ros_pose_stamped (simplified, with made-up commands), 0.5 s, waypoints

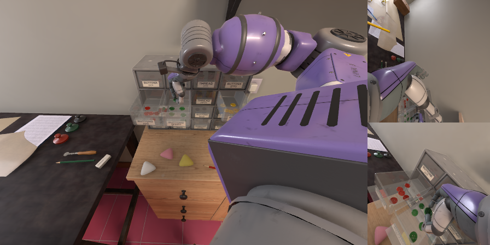R 405 -325 245, 0 0 -100, 93 -37 0, 10, tips 18 29 107, 18 63 108, 6 45 64, -10 43 58. L 315 72 598, 30 -95 10, -91 -25 34, 96, tips 15 12 123, 21 -106 124, 4 -106 125, -13 -107 122. Camera 104 -59 497, 52 -53 -67, -71 -71 0
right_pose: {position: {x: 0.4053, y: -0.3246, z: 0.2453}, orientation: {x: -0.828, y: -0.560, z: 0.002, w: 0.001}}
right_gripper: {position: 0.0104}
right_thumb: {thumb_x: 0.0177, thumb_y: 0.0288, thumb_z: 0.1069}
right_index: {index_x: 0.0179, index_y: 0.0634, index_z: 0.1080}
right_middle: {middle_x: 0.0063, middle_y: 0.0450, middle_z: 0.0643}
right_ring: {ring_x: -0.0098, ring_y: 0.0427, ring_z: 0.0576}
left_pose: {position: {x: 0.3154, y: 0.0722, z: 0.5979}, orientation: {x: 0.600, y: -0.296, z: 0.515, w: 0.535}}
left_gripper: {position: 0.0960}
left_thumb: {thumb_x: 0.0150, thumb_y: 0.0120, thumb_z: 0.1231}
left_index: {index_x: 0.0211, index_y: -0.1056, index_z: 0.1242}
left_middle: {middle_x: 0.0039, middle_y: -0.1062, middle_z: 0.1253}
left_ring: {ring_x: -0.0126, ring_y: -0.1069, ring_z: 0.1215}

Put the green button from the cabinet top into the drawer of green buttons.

right_pose: {position: {x: 0.4029, y: -0.3243, z: 0.1889}, orientation: {x: -0.828, y: -0.561, z: 0.002, w: 0.001}}
right_gripper: {position: 0.0000}
right_thumb: {thumb_x: 0.0175, thumb_y: 0.0314, thumb_z: 0.1054}
right_index: {index_x: 0.0179, index_y: 0.0597, index_z: 0.1065}
right_middle: {middle_x: 0.0063, middle_y: 0.0450, middle_z: 0.0642}
right_ring: {ring_x: -0.0098, ring_y: 0.0427, ring_z: 0.0575}
left_pose: {position: {x: 0.3154, y: 0.0724, z: 0.5979}, orientation: {x: 0.600, y: -0.296, z: 0.515, w: 0.535}}
